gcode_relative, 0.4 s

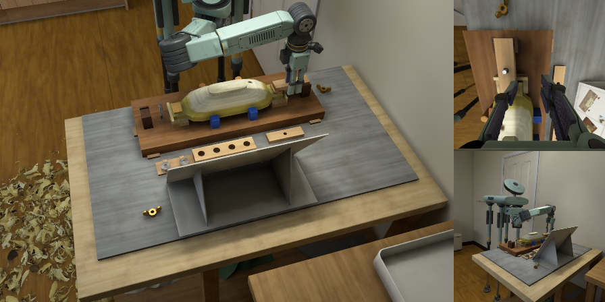R 548 181 152, 0 1 -100, 100 -1 0, 44. Base. Camera 1520 -328 1120, -60 18 -78, 28 96 1

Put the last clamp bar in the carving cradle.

G91 G1 X76.1 Y-34.8 Z-28.2
